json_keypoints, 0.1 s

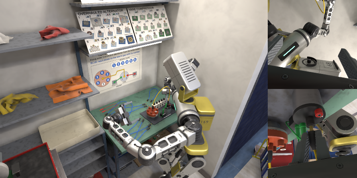R 85 -397 120, -1 65 -76, -100 -1 1, 14. L 388 37 345, -69 -71 -13, 41 -53 74, 110. Base. Camera 342 911 1043, 4 -86 -52, -100 -5 -1
{"right": {"points": [86.8, -474.8, 211.0, 101.9, -396.4, 119.8, 68.3, -396.9, 120.0]}, "left": {"points": [470.2, 123.2, 359.7, 414.5, 3.1, 392.8, 360.9, 71.7, 296.2]}, "base": [0.0, 0.0, 0.000]}

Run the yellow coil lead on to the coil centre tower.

{"right": {"points": [86.7, -474.7, 207.1, 95.1, -396.5, 115.9, 75.1, -396.8, 116.0]}, "base": [-0.1, 0.1, 0.000]}
